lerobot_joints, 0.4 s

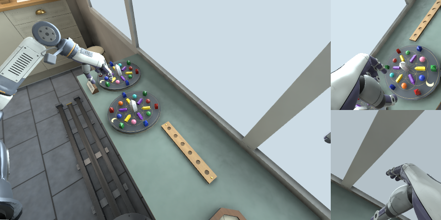R joints 94 20 -65 84 58 -97 54, 641 -63 395, 0 0 -100, 100 0 0, 96, tips 15 -12 123, 21 106 124, 4 106 125, -13 107 122, -28 104 102. L joints -39 58 64 105 92 -84 -36, 341 561 213, 0 0 -100, -91 41 0, 36, tips 14 -11 125, 15 -81 125, 6 -43 74, -10 -40 66, -21 -39 59. Torso joints 719. Camera 276 11 632, 35 49 -79, 81 -59 -1
{"right_j1.pos": 93.5, "right_j2.pos": 20.5, "right_j3.pos": -65.0, "right_j4.pos": 83.8, "right_j5.pos": 57.5, "right_j6.pos": -96.9, "right_j7.pos": 54.3, "right_grip.pos": 100, "right_thumb_x.pos": 14.9, "right_thumb_y.pos": -12.0, "right_thumb_z.pos": 123.1, "right_index_x.pos": 21.1, "right_index_y.pos": 105.6, "right_index_z.pos": 124.2, "right_middle_x.pos": 3.9, "right_middle_y.pos": 106.3, "right_middle_z.pos": 125.3, "right_ring_x.pos": -12.6, "right_ring_y.pos": 106.7, "right_ring_z.pos": 121.6, "right_little_x.pos": -28.1, "right_little_y.pos": 104.4, "right_little_z.pos": 102.2, "left_j1.pos": -39.1, "left_j2.pos": 57.6, "left_j3.pos": 63.7, "left_j4.pos": 105.4, "left_j5.pos": 92.0, "left_j6.pos": -84.0, "left_j7.pos": -35.8, "left_grip.pos": 37, "left_thumb_x.pos": 14.5, "left_thumb_y.pos": -11.5, "left_thumb_z.pos": 124.8, "left_index_x.pos": 14.9, "left_index_y.pos": -81.4, "left_index_z.pos": 125.4, "left_middle_x.pos": 6.4, "left_middle_y.pos": -43.4, "left_middle_z.pos": 74.3, "left_ring_x.pos": -9.7, "left_ring_y.pos": -40.2, "left_ring_z.pos": 65.7, "left_little_x.pos": -21.4, "left_little_y.pos": -39.0, "left_little_z.pos": 59.4, "t1.pos": 719.0}

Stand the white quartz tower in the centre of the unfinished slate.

{"done": true}
